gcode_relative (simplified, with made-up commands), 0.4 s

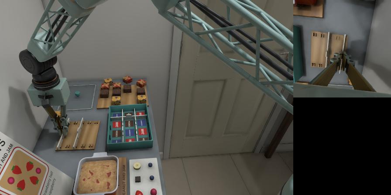R 836 -475 38, 0 0 -100, 100 -5 0, 3. Camera 534 184 677, -7 -80 -59, -100 9 0

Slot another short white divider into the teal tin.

G91 G1 X0.2 Y-0.1 Z11.7 A0.0 B0.0 C0.0 S0.0
